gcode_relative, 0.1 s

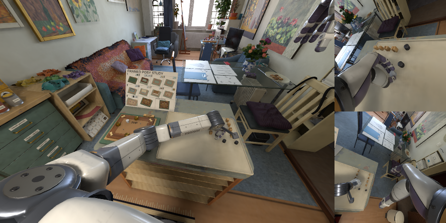R 591 -161 543, 0 0 -100, 100 0 0, 96, tips 15 -12 123, 21 106 124, 4 106 125, -13 107 122, -28 104 102. L 635 -74 30, 0 0 -100, -88 47 0, 14, tips 15 -30 124, 23 -59 125, 6 -59 125, -10 -40 59, -21 -39 54. Base. Head 25 41. Camera 126 35 598, 68 32 -66, 42 -91 0

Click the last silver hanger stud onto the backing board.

T2 G91 G1 X0.2 Y1.3 Z12.9 A0.0 B0.0 C0.0 S0.0
